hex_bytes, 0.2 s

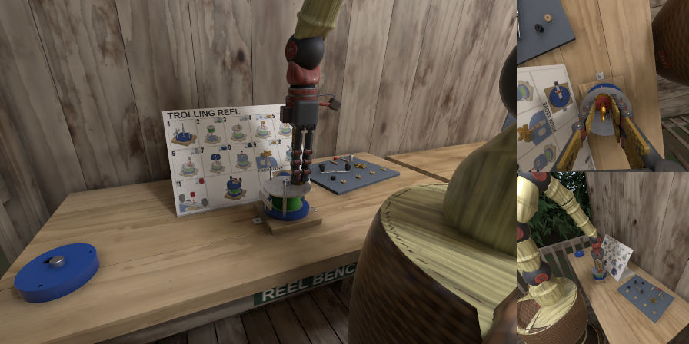R 97 234 573, -1 100 0, 17 0 -99, 31. Camera 361, -1 38 93, 100 1 0

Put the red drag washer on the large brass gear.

800800800800800800B0D
